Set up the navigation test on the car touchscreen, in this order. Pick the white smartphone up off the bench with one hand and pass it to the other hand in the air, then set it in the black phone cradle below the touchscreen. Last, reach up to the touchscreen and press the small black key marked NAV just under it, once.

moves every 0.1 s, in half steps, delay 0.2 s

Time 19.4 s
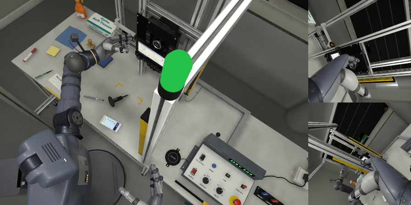C567 R500667258445492583581517556096t515488623i521606624m504606625r487607622l472604602e509744180 L484668389599483502496465407096t515512623i521394624m504394625r487393622l472396602e410730405

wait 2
Li501500500r500511501l500502501
Li502500500m501500500r500542494l502524507
Li502500500m502500500r502563467l506554496
Lr503549448l507560468
Ll505536455
Ll501509466
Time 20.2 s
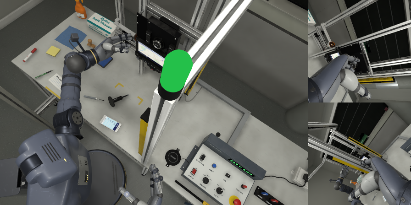C567 R500667258445492583581517556096t515488623i521606624m504606625r487607622l472604602e509744180 L484668389599483502496465407096t515512623i523395624m505394625r488440612l475426609e410730405

R500500500 Lr500500496l500499485
Lr500500498
Rm500498500 Lr500499496l500499497
Ri498500500m500481499r500489501l500498501 Lr500500498
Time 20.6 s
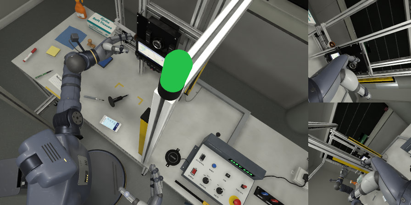C567 R500667258445492583581517556096t515488623i521606624m504606625r487607622l472604602e509744180 L484668389599483502496465407096t515512623i523394624m506394625r490461570l479461562e410730405

Ri496500500m500456485r500458494l502476507 Lr500500498
Ri495500500m502446462r502437467l506446496 Lr500500499
Rm502461457r503452448l507440467
Ri498500500m502484471l505464455
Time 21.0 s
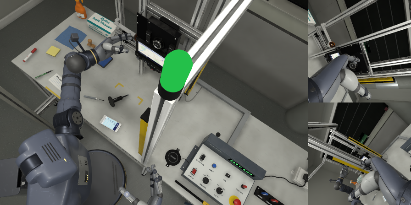C567 R500667258445492583581517556091t515488623i519605624m504582622r487588622l472596606e509744180 L484668389599483502496465407096t515512623i523394624m506394625r490461567l478461559e410731405

Rl501491467
Rm500499494l500501486
Rt500501500i500499500m500500495r500500495l500501495
R488512507497498497500t500509501i500491501l500501497
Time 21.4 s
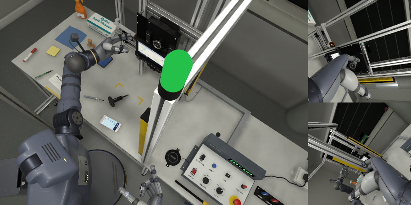C567 R500667258445492583581517556071t515488623i515605624m506543579r490540571l479538566e509744180 L484668389599483502496465407096t515512623i523394624m506394625r490460567l478460559e410731405

R470534517490494491500t500510503i500490503
R455552527485490485500t500525503i500476503m500500497r500500497l501500497
R447564535482488482500t500507501i500492501m501500500r500500499l501500499
R443572539482486482500t501519500i501481499m500500498r500501498l500500498
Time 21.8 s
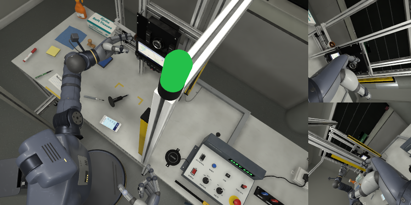C567 R497670259443496582581516557061t515495625i515598626m506543574r490540566l478539560e509745181 L484668389599483502496465407096t515512623i523394624m506394625r490460567l478460559e410731405

R442574544482486482500t502531496i503470495m500500497r500500497l500500498
R447576548482486482500t500497499i500504499m500500501r500500501l500500501
R452576551482486482500t499477498i498525499m500500503
R458578555482486484500
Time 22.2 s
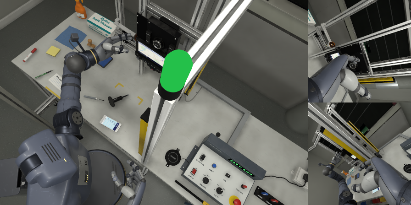C567 R484686268436515575577514562021t516521626i517570626m506543571r490540563l479539557e509748183 L484668389599483502496465407096t515512623i523394624m506394625r490460567l478460559e410731405

R462578559484486483500r500500501l500500501
R467580561485486485500
R472580562485488485500t500499500
R473580561488488486500e500528548
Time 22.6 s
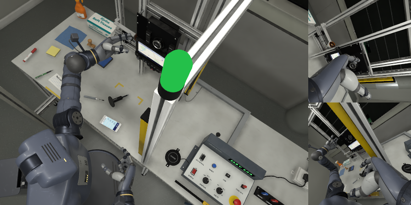C567 R475704280432533565572513569055t515499624i515594625m506543574r490540566l479539559e511752190 L484668389599483502496465407096t515512623i523394624m506394625r490460567l478460559e410730405

R476580562490490487500e497534549
R478584561492492486500
R480586560492492486500
R481586558495494487500
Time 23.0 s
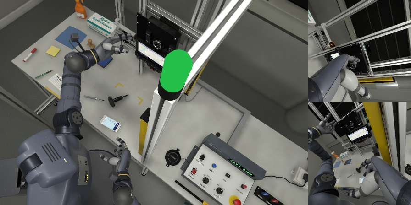C567 R469722293430546555566512574056t515498624i515595625m506543574r490540566l479539560e511758200 L484668389599483502496465407096t515512623i523394624m506394625r490460567l478460559e410730405

R485586558495494489500
R490586558495496489500
R492588558497496488500
R493590557497496488500
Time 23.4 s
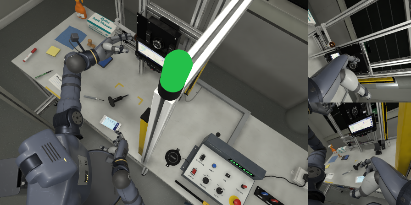C567 R465741306432555548562510578056t515498624i515595625m506543574r490540566l479539560e508766208 L484668389599483502496465407096t515512623i523394624m506394625r490460567l478460559e410731405

R497590555498496490500
R499590555500496489500e473542522
R499592555500496489500e471542523
R499592555498496490500
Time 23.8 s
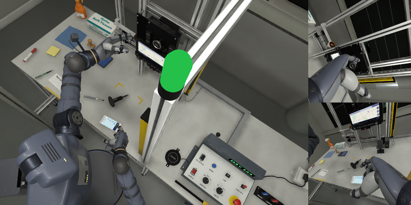C567 R463761318434562543559507580056t515498624i515595625m506543574r490540566l479539560e504774213 L484668390599483502496465407096t515512623i523394624m506394625r490460567l478460559e410730405

R499592555499496492500
R498594553501496491500
R497594551501496491500
R499592548501496491500
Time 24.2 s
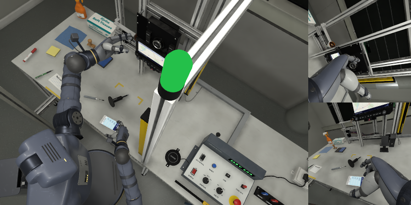C567 R462782330437567540556503583056t515498624i515595625m506543574r490540566l479539560e498781219 L484668390599483502496465407096t515512623i523394624m506394625r490460567l478460559e409730405

R495590545501494493500
R492582538500494494500e474520526
R490572532500494494500
R489562524500494496500
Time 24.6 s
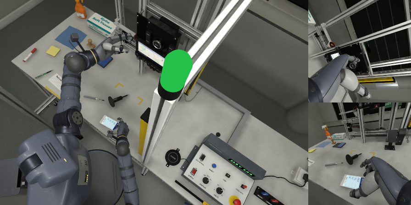C567 R461802341440571537552500586056t515498624i515595625m506543574r490540566l479539560e493786224 L484668389599483502496465407096t515512623i523394624m506394625r490460567l478460559e409730405

R487552516501496497500
R491532510501498497500
R495514504
R500502500500500500500
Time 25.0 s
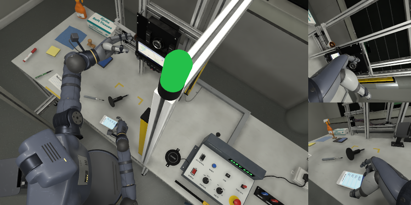C567 R459815346440573534548499588056t515498624i515595625m506543574r490540566l479539560e489789229 L484668390599483502496465407096t515512623i523394624m506394625r490460567l478460559e410730405

hold
Rt500501500i500499500
R501508502t500503501i500496501
R501522502t500508501i500492501m500500498r500500498l500500498
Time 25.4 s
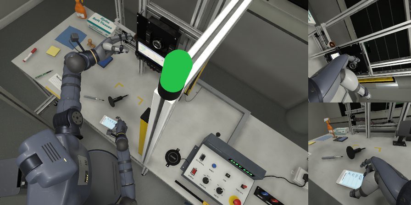C567 R458818347440573533547498588056t515498624i515595625m506543574r490540566l479539560e488789230 L484668389599483502496465407096t515512623i523394624m506394625r490460567l478460559e410731405

R500530500t500503500i500497500m500500499r499500500l501500500
R500530500t500506500i500495500m500500498r500500499l500500499
R502524499t500496499i500505499m500500501r500500501l500500501
R500520500
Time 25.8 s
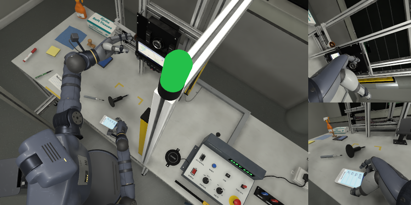C567 R458822347440573533547498588047t515504625i515589626m506544573r490540565l479539559e488790230 L484668390599483502496465407096t515512623i523394624m506394625r490460567l478460559e410731405

R500514500
hold
hold
Rt497501500i500498500
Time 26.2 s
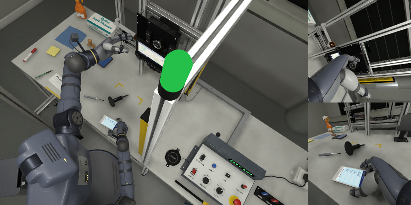C567 R458826347440573534547498588052t517501624i515593625m506543574r490540566l478539559e487790230 L484668389599483502496465407096t515512623i523394624m506394625r490460567l478460559e410731405

R497506499499500498500t497510500i500489500
Rt497512500i500487500
Rt497513500i500487500
Rt497507500i500500501
Rt498504500i501496500
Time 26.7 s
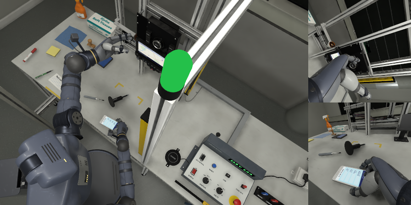C567 R458826347440573533547498588044t518505624i515585625m506544574r490540566l478539559e487790230 L484668389599483502496465407096t515512623i523394624m506394625r490460567l478460559e410731405

Rt498510500i501491500m500500497r500500498l501500498
Rt498513500i501486499r500500497
Rt498514500m500500497r500500497l501500497
Rt498515499i500487499m500500497r500500497
Rm500500497r500500497l501500498
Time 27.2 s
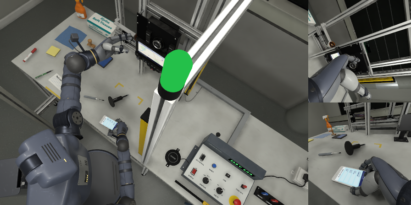C567 R458826347440573533547498588041t518507625i516582626m506544571r490540564l479539558e487790230 L484668389599483502496465407096t515512623i523394624m506394625r490460567l478460559e410731405

Rt498514499m500500497r500500497l500500498
hold
Rm500500497r500501497l500500498 Lt500499500i500502500m500501500
R499504498 L502510495495498504500t500491501i500508501m500509500
R499500498m500500497r500501498l500501498 L505524487487496510500t500490501i500508501m500511500
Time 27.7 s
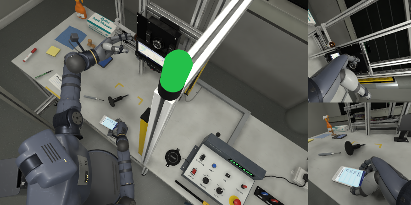C567 R458826347440573533547498588041t518507624i515582626m506544567r490540560l479539554e487791230 L484668389599483502496465407096t515512623i523394624m506394625r490460567l478460559e410731405

R500498500 L507536480481492517500i501506501m500505500
R500496500 L507546475478490520500t500499500i500502500
R501494497m500501499r499501499l500501499 L505552472476490521500t500490501i500506500m500505500r500499498l501500499
R500494500 L505554472474490522500t500499500i500501500m500502500r500499500l501500500
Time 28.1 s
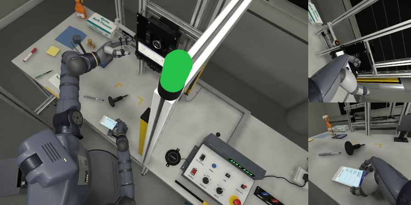C567 R458825347441573533547498588041t517507624i515582626m506544564r490541557l479540552e487791230 L485673387599490506501457410084t515502624i523403626m506403625r490460567l478460559e407725405

R500496500 L508556473473488522500t500501500
R500496500t499510499i501490498r500501500 L508558473473488522500
R500494500t499512499i501489498 L505558472472490521500
R500490500i501488498l500501500 L504558472472490521500
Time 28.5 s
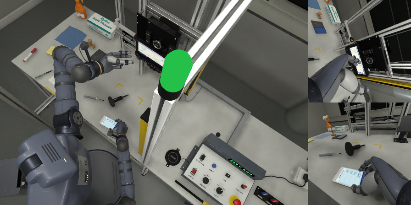C567 R458824347441573533547498588032t517514624i515576625m506545563r490542557l478541551e487790230 L486686381599508515517442420079t515500625i524405626m506405625r490460566l479460559e402712402

R500488500r500501499 L502558473472490521500e492450480
R502486499 L502558473472488521500e485446476
R502478499498502501500 L498558475472488521500e491454478
R502468499494504502500 L496560476470488521500
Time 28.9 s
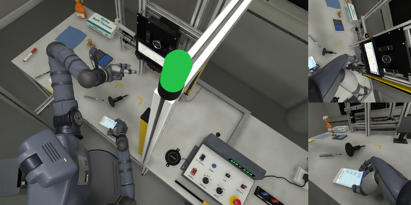C567 R458823347441573533547498588032t515514625i515576625m506545563r490543556l478542551e488790230 L487700376594527520533431436082t515501624i524405626m506405625r490459566l479460559e400701398

R505454502490506502500 L495562478471488519500
R508442503488510503500e525472518 L493564479471490519500
R515430500487516501500e541450520 L490562480471490519500
R522426495486520497500e552430521 L488560481471488519500
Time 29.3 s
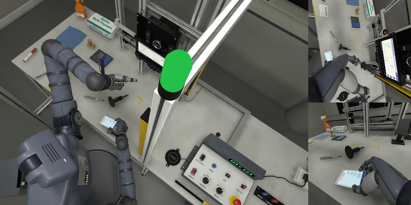C567 R458818347441574532549501587032t515513625i515576625m506545563r490543556l478542551e489788231 L486712371588543521547425454082t515501624i524405626m506405625r490459566l479460559e400693395

R526428494489522494500e551426518 L486560482471488519500
R525438492493522494500e535444511 L484562483471488519500
R523450488497520493500e526458504 L483562485471486519500
R519460488497516493500e525458503 L479562487470486517500
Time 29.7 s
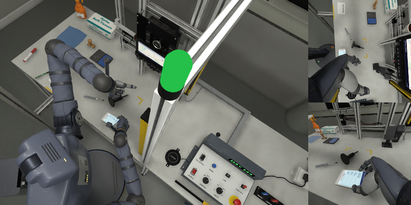C567 R462803347445577532560509580032t515513625i515576625m506545563r490543556l478542551e499775235 L483726367579559518561425475082t515501624i524405626m506405625r490459566l479460559e403696397

R515470489499514492500e520464502 L478560488470488517500
R511476491500512494500 L476560489470488517500
R508484492500508496500 L475560491470486517500
L474558489471486519500
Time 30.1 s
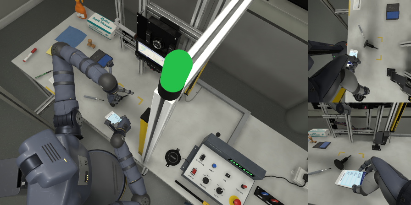C567 R468792344456581538572507569032t515513625i515576625m506545563r490543556l478542551e504766236 L478742363568573509573432500082t515501624i524405626m506405625r490459566l479460559e405706401

L475558491471488519500e538666508
L473558492472486516500e518652492
R500500500 L467560494473484518500e482604482
L465556495473484518500e461570479
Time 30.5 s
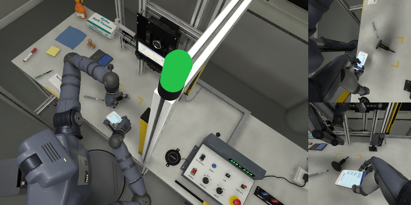C567 R469790343459582540575505566032t515513625i515576625m506545563r490543556l478542551e505765236 L472755360557582498581445522082t515501624i524405626m506405625r490459566l479460559e411736405

L467552494472486516500e453558476
L472552495470486517500e449546476
L474552496471484519500e449534476
L478550494473484518500e451528477
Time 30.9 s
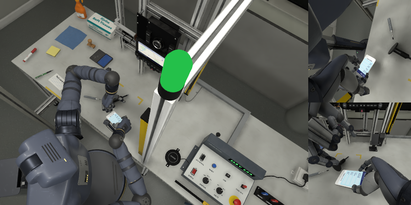C567 R469790343459582540575505566032t515513625i515576625m506545563r490543556l478542551e505765236 L465768359547587485583462541082t515501624i524405626m506405625r490459566l479460559e405755400

L482544492474486515500e455520480
L486540493473486513500e461506484
L492534492477488512500e469492493
L499528492479488513500e480482500
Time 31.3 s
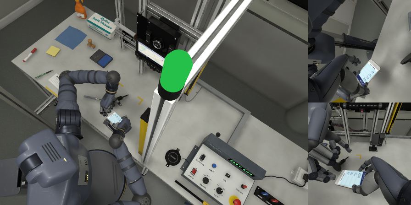C567 R469790344459582540575505566032t515513625i515576625m506545563r490543556l478542551e505765236 L460779357538588471581484557082t515501624i524405626m506405625r490459566l479460559e394761395

L501522493483490511500e488482503
L502518495486492508500e493484503
L500512496491494504500e494492500
L501504497
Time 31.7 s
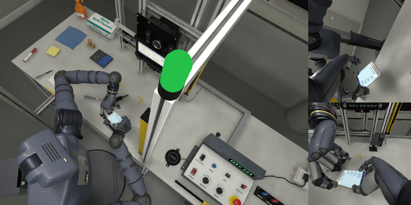C567 R469790344459582540575505566032t515513625i515576625m506545563r490543556l478542551e505765236 L459785355533586460576501565082t515501624i524405626m506405625r490459566l479460559e389759395

hold
L500498500500500500500
L500500500m500501500
L502510495t500497500i500501500m500502500r500500499
L505524485t500489501i500505501m500505500r500500498l500500499
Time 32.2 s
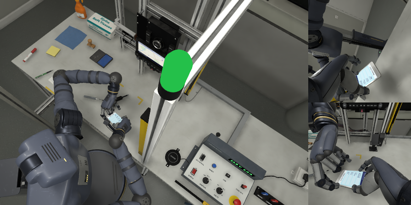C567 R469790343459582540575505566032t515513625i515576625m506545563r490543556l478542551e505765236 L459787355532585458574505567082t515501624i524405626m506405625r490459566l479460559e388758395

L509530481t500496500i500502500m500502500r500500499l500501500
L510528483500498500500t500503500i500499500m500499500r500500501
L509526485i500498499r500500501l500500501
L508522488
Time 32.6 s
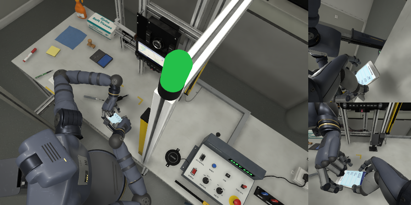C567 R469790343459582540575505566032t515513625i515576625m506545563r490543556l478542551e505765236 L460790353532585458574505567072t515495625i524408626m506408625r490460565l479460559e389757395

L505514491
hold
hold
Lt500497499i500506500m500505500
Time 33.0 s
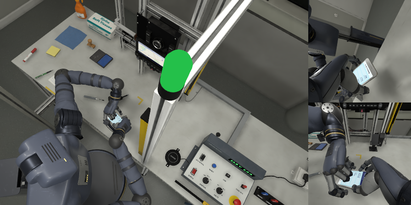C567 R469790343459582540575505566032t515513625i515576625m506545563r490543556l478542551e505765236 L462796350532585458573505568079t515500625i524406625m506406625r490460566l479461560e390757396

Lt500490499i500513500m500512500
L500500500t500489500i500513500m501512500
Lt500488500m501512500
Lt500495500i500502500m500501499
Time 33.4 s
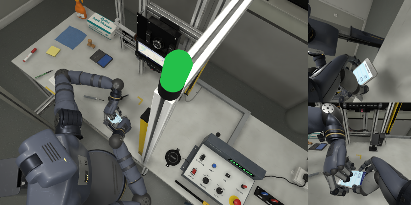C567 R469790343459582540575505566031t515514625i515576625m506545563r490543556l478542551e505765236 L462796350533585458574505568064t515494624i524415625m506414625r490460566l479461560e390757396

Lt501487500i499505500m499504499r500500498l500500498
Lt502478498i499510499m499509498r500500497
Lt502477498i499512499m500511498r500500497l501500497
Li499513499m500512498r500500497
Lr500500497l501499498
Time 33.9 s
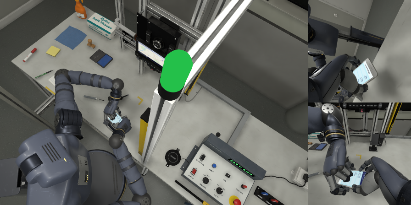C567 R469790343459582540575505566031t515514625i515576625m506545563r490543556l478542551e505765236 L462796350533585458573505568061t515491624i524415625m506415625r490460564l479461558e390757396

Lr500500497l500500498
Lt501477497r500500497l500500498
hold
Ri501489498 Lr500499497l500499498
Rt500504500i501497500m500500503r500499502l501499501
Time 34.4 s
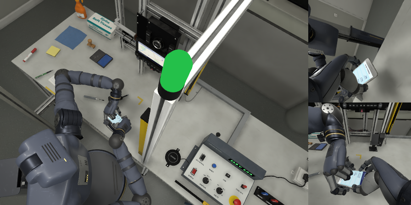C567 R469790343459582540575505566031t515514625i515576625m506545563r490543556l478542551e505765236 L462796350533585458574505568061t515491624i524416625m506416625r491460560l479460554e390757396

Rt500491500i500511501m500500506r500498506l501498505
Rt500483500i500520500m500499510r500499506l501498507 Lr499499499l500499498
Rt500483500r500499504l500499503
Ri500510499m500500505r500500502l500500502
Rm500500502r500500502l500500502 Lr500499499
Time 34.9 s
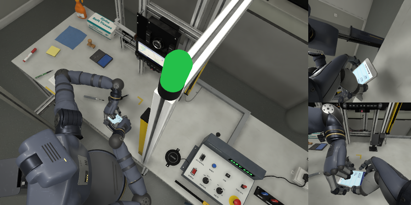C567 R469790343459582540575505566044t515506625i515587626m506544569r490541561l479540556e505765236 L462796350533585458573505568061t515491624i524416625m506416625r490459557l479459552e390757396

Rr500500502l501499503
Rr500500502l500500501
R503492497l500500501e506486500
R505484496r500499501e514470498
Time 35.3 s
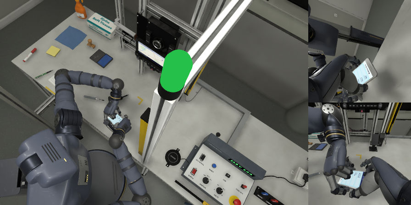C567 R469790343459582540575505566059t515496625i515597625m506544574r490541564l479539559e505765236 L462796350533585458573505568061t515491624i524416625m506416625r490458556l478459551e390757396

R508478492r500499501e518460497
R507478486500502500500 L500498500500498500500
R502492469503512501500 L503494503502490495500
R495510448505522502500 L507492506504482488500
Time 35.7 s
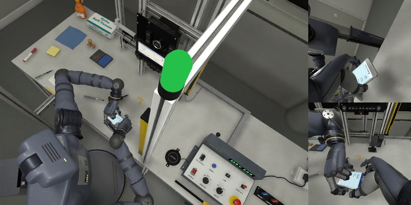C567 R470786342459582540575505566059t515496625i515597625m506544574r490540566l478539560e507760235 L462796350533585458573505568061t515491624i524416625m506416625r490457556l478459551e390757396

R494518429506528504500 L508488508506476484500
R497518421504530505500 L509486511508472482500
R499518420500528504500i499493501 L515486515508468482500t509479498m499515497r500499500
R502516423496524506500i498489503 L518486518507466480500t515480498m497519496
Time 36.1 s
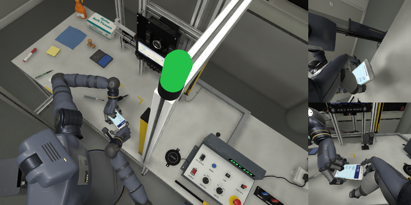C567 R470788331465580550585504553063t515496625i517604624m506544574r490540566l478539560e508764227 L463794351545582466564497577060t508490624i525416625m507412626r490457556l478459551e385761392

R508508436492520506500i500498501 L516488517505468481500t506478497m499515497
R509506444489518505500 L518488516505468481500t499477497i499511499m500512498
R509502455489514505500 L522488517505468481500
R509502466489510505500 L526490520505468481500t495478497i500504500m500514498
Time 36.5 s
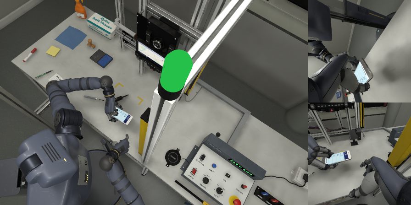C567 R471790315471580552592509537058t515497625i515596626m506544574r490540566l478539560e507768217 L468791356563576483542485590058t521491624i524421625m505415625r490457556l478459551e377769383

R506500482493506503500 L531492522502470480500
L535494522502470480500
R500500500 L540496522502468480500t496479497m501515497
L544496523500468480500
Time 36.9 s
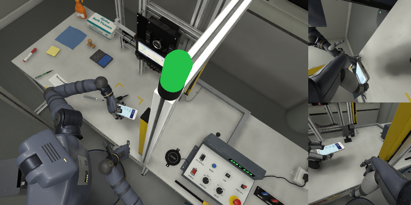C567 R473791309472582550594514530059t515496625i515597626m506544574r490540566l478539560e507768214 L475789361575566501517479596057t518490624i524421625m505414626r490457556l478459551e373775376

L550496520500468480500
L555496518499468481500
L560496518499468481500
L562498518499468481500
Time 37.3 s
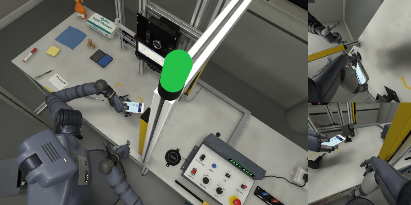C567 R473791309472582549594514530059t515496625i515597626m506544574r490540566l478539560e507768214 L485788366581554521490477597058t516490624i524421625m506413626r490457556l478459551e374781371

L566498518499468481500
L570496518499468483500
L576496520499468483500
L581498522497468482500e574550475
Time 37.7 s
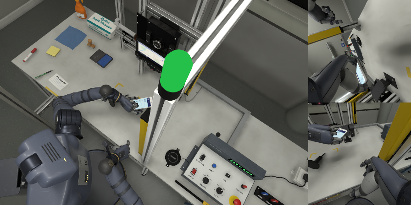C567 R473791309472582549594514530059t515496625i515597626m506544574r490540566l478539560e507768214 L500787371581544540464482592058t516490624i524421625m506413626r490457556l478459551e381788368

L586498529497466482500e588552467
L587498533498466484500
L587500537498468486500
L582502541497472488500
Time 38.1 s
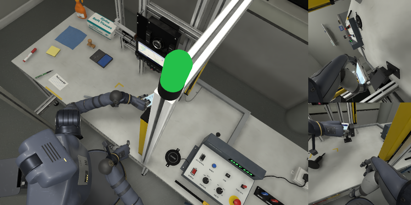C567 R473791309472582549594514530059t515496625i515597626m506544574r490540566l478539560e507768214 L517786378573535559441490580058t516490624i524421625m506413626r490457556l478459551e397799363

L571508540498474490500e583520461
L557512539499476492500
L543516536497480493500
L531516526498484494500
